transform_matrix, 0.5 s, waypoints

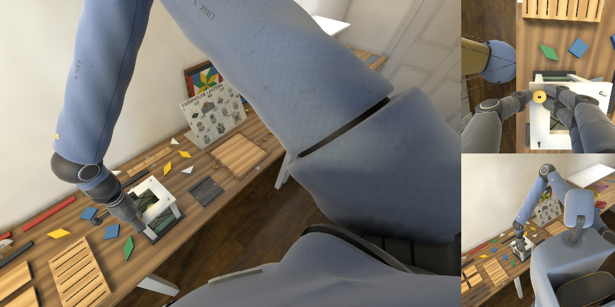R 497 172 209, 0 0 -100, 94 34 0, 17, tips 0 -21 177, 15 19 178, -15 19 178. Base. Camera 127 -32 904, 58 -26 -77, -40 -91 0
matrix: -0.342 0.940 0.001 0.497 0.940 0.342 -0.001 0.172 -0.001 0.001 -1.000 0.209; gripper: 0.017; thumb: 0.000 -0.021 0.177; index: 0.015 0.019 0.178; middle: -0.015 0.019 0.178
base: 0.000 0.000 0.000

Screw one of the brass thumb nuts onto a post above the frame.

matrix: 0.352 0.936 0.000 0.497 0.936 -0.352 -0.003 0.175 -0.003 0.001 -1.000 0.209; gripper: 0.000; thumb: 0.000 -0.008 0.171; index: 0.015 0.011 0.175; middle: -0.015 0.010 0.174
